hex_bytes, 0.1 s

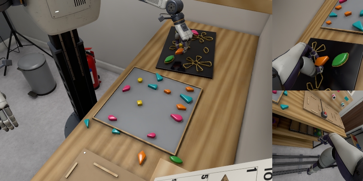R -508 639 476, 0 100 0, 60 0 -80, 96, tips 15 -12 123, 21 106 124, 4 106 125, -13 107 122, -28 104 102. L 235 654 926, 0 100 0, -55 0 83, 17, tips 15 -26 124, 15 -70 125, 7 -45 63, -10 -42 56, -22 -41 51. Base. Camera 724, -1 73 69, 100 2 0

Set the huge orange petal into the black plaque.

80080080080080080000080080080080080080080080080080080080080080080070A89F8027F77F9773FB8800800800800800800800800800800800800800800800800800800
